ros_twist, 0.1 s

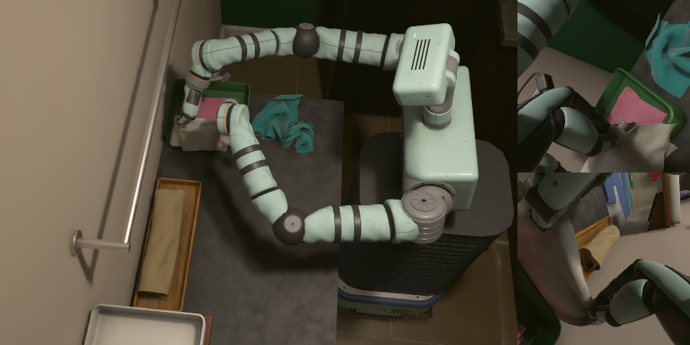R 712 -35 139, 46 4 -89, -2 100 4, 0, tips 13 29 105, 14 41 105, 2 40 105. L 596 -46 137, 28 -3 -96, -2 100 -3, 0, tips 11 -29 105, 14 -42 105, 3 -41 105. Base. Camera 444 799 1471, 3 -46 -89, -100 -9 2

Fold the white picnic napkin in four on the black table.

right_twist: {linear: {x: 0.003, y: -0.071, z: -0.024}, angular: {x: 0.00, y: 0.00, z: 0.00}}
right_gripper: {position: 0.000}
right_thumb: {thumb_x: 0.000, thumb_y: 0.000, thumb_z: 0.000}
right_index: {index_x: 0.000, index_y: 0.000, index_z: 0.000}
right_middle: {middle_x: 0.000, middle_y: 0.000, middle_z: 0.000}
left_twist: {linear: {x: 0.004, y: -0.070, z: -0.021}, angular: {x: 0.01, y: -0.06, z: 0.04}}
left_gripper: {position: 0.000}
left_thumb: {thumb_x: 0.000, thumb_y: 0.000, thumb_z: 0.000}
left_index: {index_x: 0.000, index_y: 0.000, index_z: 0.000}
left_middle: {middle_x: 0.000, middle_y: 0.000, middle_z: 0.000}
cmd_vel: {linear: {x: 0.000, y: 0.000}, angular: {z: 0.00}}
